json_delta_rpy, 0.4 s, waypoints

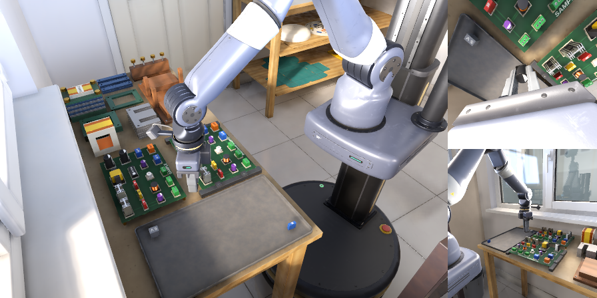R 551 -122 79, 1 0 -100, -67 -74 -1, 20. Base. Camera 832 337 655, -48 -58 -66, -76 65 -2

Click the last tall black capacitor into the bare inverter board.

{"arm": {"position": {"x": -69.5, "y": -98.8, "z": 5.9}, "rotation": {"roll": 0.0, "pitch": 0.2, "yaw": -28.2}, "grip": 0.00}, "base": {"forward": 0.0, "left": -0.1, "turn_left": 0.0}}
